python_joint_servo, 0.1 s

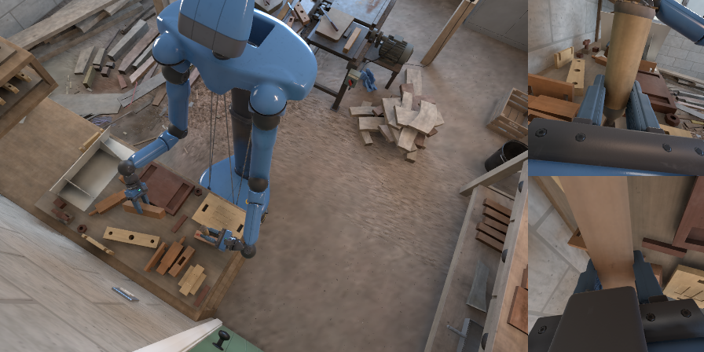R joints 9 8 99 33 -83 78, 577 -169 969, 43 48 -77, -87 1 -49, 42. L joints 22 18 61 87 -104 78, 530 165 1001, 14 -99 0, -99 -14 0, 29. Torso joints 771. Base. Camera 708 503 2443, -37 -15 -92, -49 87 5
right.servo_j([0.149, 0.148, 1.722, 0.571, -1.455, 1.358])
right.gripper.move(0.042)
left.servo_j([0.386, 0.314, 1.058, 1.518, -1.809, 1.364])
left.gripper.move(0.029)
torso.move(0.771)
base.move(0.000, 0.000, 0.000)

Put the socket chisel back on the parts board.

right.servo_j([0.124, 0.187, 1.641, 0.444, -1.471, 1.452])
right.gripper.move(0.032)
left.servo_j([0.387, 0.313, 1.059, 1.519, -1.810, 1.364])
left.gripper.move(0.000)
